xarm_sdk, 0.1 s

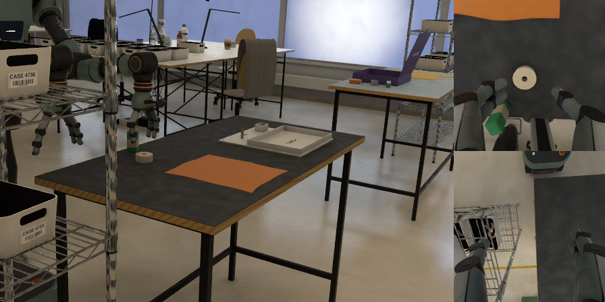R 596 -177 122, 0 0 -100, 0 100 0, 126, tips 0 -75 146, 12 74 147, -12 74 147. L 617 163 86, 0 0 -100, 1 -100 0, 73, tips 0 46 146, 12 -44 147, -12 -44 146. Base. Camera 1748 -1241 533, -48 83 -26, 86 51 5
right.set_servo_cartesian([595.6, -177.2, 121.6, -180.0, -0.1, -179.9])
right.set_gripper_position(850)
right.move_thumb(0.0, -74.9, 145.6)
right.move_index(11.5, 73.7, 146.7)
right.move_middle(-11.5, 73.7, 146.7)
left.set_servo_cartesian([617.4, 162.7, 86.4, 179.9, -0.1, 0.5])
left.set_gripper_position(489)
left.move_thumb(0.0, 45.5, 146.0)
left.move_index(11.5, -43.9, 146.5)
left.move_middle(-11.5, -44.4, 146.5)
base.move(0.0, 0.0, 0.0)

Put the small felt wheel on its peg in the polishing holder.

right.set_servo_cartesian([595.7, -177.2, 121.5, -180.0, -0.2, -179.9])
left.set_servo_cartesian([617.5, 166.5, 78.3, 179.9, -0.1, 0.5])
left.set_gripper_position(487)
left.move_thumb(0.0, 45.3, 146.0)
left.move_index(11.5, -44.4, 146.9)
left.move_middle(-11.5, -44.4, 146.9)
base.move(0.1, -0.1, 0.0)
